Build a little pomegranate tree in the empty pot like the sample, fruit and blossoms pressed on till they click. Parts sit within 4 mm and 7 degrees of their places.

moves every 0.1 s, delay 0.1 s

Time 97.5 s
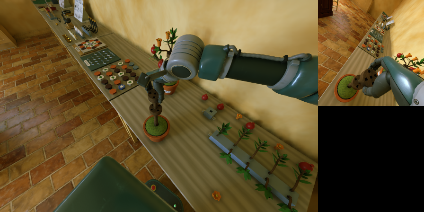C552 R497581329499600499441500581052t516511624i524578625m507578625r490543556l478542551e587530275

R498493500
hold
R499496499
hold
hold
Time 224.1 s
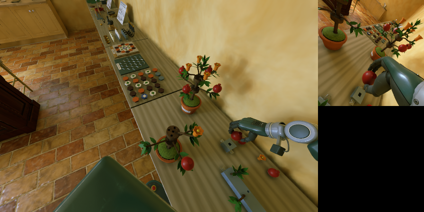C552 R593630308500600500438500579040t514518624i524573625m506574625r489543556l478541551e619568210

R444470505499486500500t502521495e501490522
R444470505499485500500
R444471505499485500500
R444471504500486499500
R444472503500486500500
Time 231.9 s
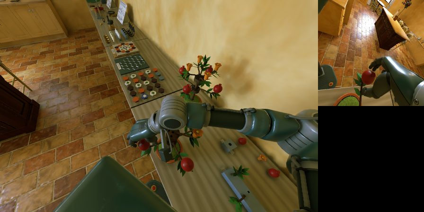C552 R487610291505600500400505505061t515509624i523585626m506584625r490541564l478539558e588561277

R539460491
R550464487500501500500r500499501
R555469486499504499500
R556472486499506497500
R556476488499508496500
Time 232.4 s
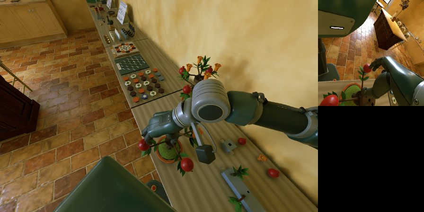C552 R506593287505600500400505507061t515509624i523585626m506584625r490540566l479539559e604552261

R557483489499510496500
R559491489498511496500e526494435
R561499489498512495500e521499434
R561506491498512495500e515506437
R559513492498511495500e509509442
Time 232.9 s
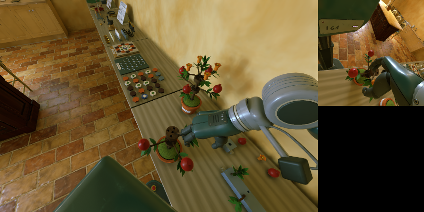C552 R536585281510599497403511524061t515509624i523585626m506584625r490540566l479539559e618548231

R558519493498511496500e505510445
R556524494498511496500e501509449
R555527494498511496500
R554530494498511495500
R554530494498511495500
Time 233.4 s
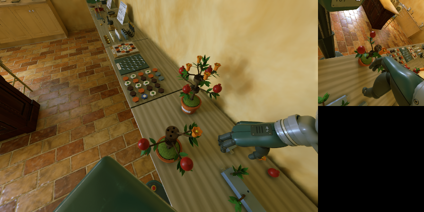C552 R566595277515598491411518541061t515509624i523585626m506584625r490540566l479539559e620553205

R553531492497511496500
R552531489497511496500
R550531484498512496500
R548532479498512496500
R546533475497511496500
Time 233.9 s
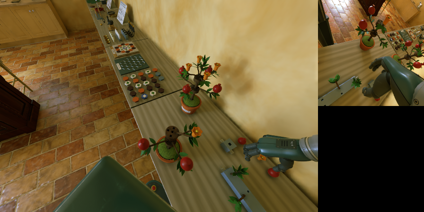C552 R594610272519597483422525557061t515509624i523585626m506584625r490540566l479539559e618556189

R543533471497511497500
R540532468497511497500
R537532463497511497500
R534532459497511497500
R531532456497511497500
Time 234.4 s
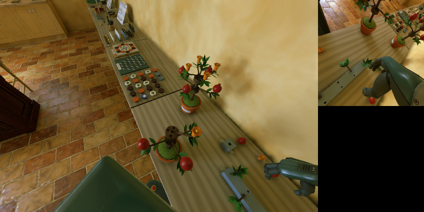C552 R616627257519595474436532570061t515509624i523585626m506584625r490540566l479539559e613556177

R529531455497511497500
R528530454497511497500
R528531453497510498500
R528532452497508498500
R528532451498505499500
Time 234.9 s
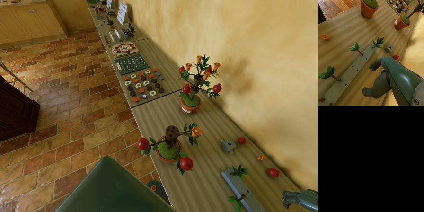C552 R631642236517592466450538578061t515509624i523585626m506584625r490540566l479539559e608553167

R528531451499503499500
R528531452
R525530457
R521528464
R514525473
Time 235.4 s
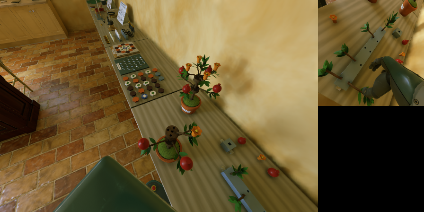C552 R647659210516591463456540580061t515509624i523585626m506584625r490540566l479539559e607554166

R508521483
R502514491
R500506497
hold
hold
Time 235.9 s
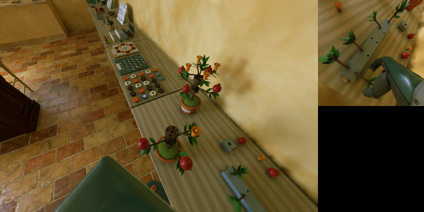C552 R651669201516592463456540580061t515509624i523585626m506584625r490540566l479539559e609558169

hold
hold
hold
R499498501
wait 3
R498501499t500506500i500495500m500494500
R499503498t500512500i500489500m500489500
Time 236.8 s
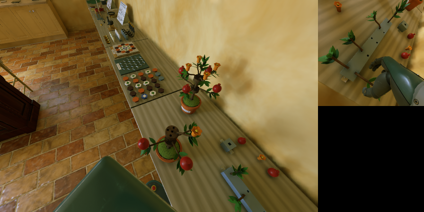C552 R652669202516591463456540580061t515509624i523585626m506584625r490540566l479539559e609558170

R499504498t500512500i500489500m500488500
R499504498t500511500i500488500m500488500
R499504498t500509500i500488500m500489500
R499504498t500509500i500494500m500495500
R499504498t500502500i500495500m500496500
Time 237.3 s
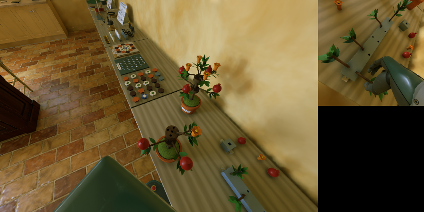C552 R652671201516591463456540580026t515526624i523566626m506566625r490540566l479539559e609559170

R499504498t500503500
R499504498i500497499
R499504498t500509498i500495498m500495498r500500498l500500499
R499504497t500501500i500499500m500499500r501500500l500499500
R499504497i500502500m500501500r500500501
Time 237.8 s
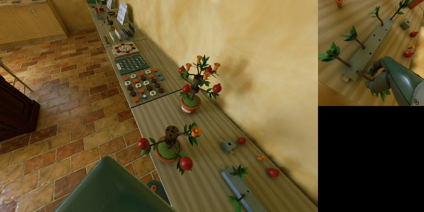C552 R652673200516591463456540580016t515531624i523562625m506563625r490540566l479539559e610560172

R499504498500499500500i500503501m500502501r500500501
R499503499
R499502499
hold
hold
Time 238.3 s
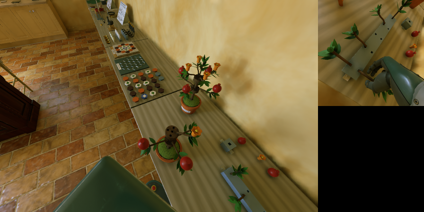C552 R653676199516591463455540580019t515530624i523564626m506563625r490540566l478539559e610562173

hold
R498499500
R498500499
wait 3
Rt500505500i500495500m500495500
hold
Rt500505500i500494500m500495500
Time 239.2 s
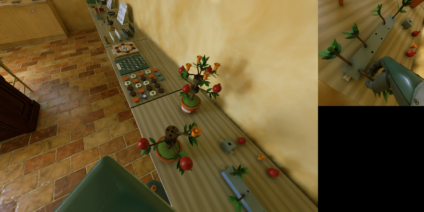C552 R653676198516591463455540580017t515531624i523563626m506562625r490540566l478539559e610562173

Rt500504500i500494500m500495500
Rt500504500i500494500m500495500
Rt499500500i500499500m500495500
Rt500502499i500497499m500499499
Rt500508497i499495498m500498498r500500499l500501499
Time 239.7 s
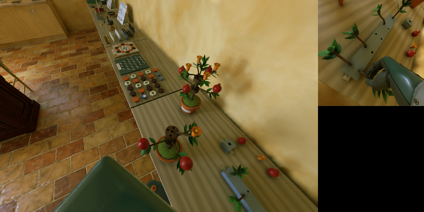C552 R653676198516591463455540580006t515535625i524556626m506555626r490540566l478539559e610562173

Rt501514495i499492497m500496497r500500497l501501498
Rt501516495i498491497m499494497l501501497
Rt501514495r500500497
Rm499494497r500500497l501500498
Rr500500497l500500498
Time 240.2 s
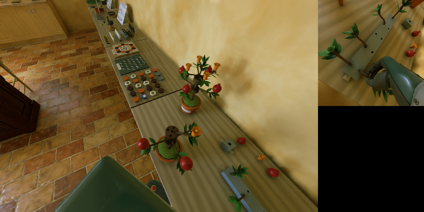C552 R653676198516591463455540580003t515537624i524556626m506555625r490540562l479540556e610562173

Rr500500497l500500498
hold
Rr500501497l500501498
R498497500
R498495500
